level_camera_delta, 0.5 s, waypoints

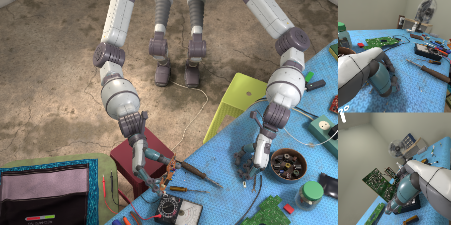R -5 1256 588, 83 19 -52, -50 -15 -85, 72, tips 20 -7 154, 22 120 155, 7 51 138. L 265 1398 694, -66 74 -13, -20 -1 98, 7, tips 25 -38 133, 26 -77 135, 9 -54 92. Camera 1397, 0 83 56, 100 0 0

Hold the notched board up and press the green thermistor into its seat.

R500501499500500500485t502532503i501466501m500501501 L500500500500500500496t500497499i501502499m500500493
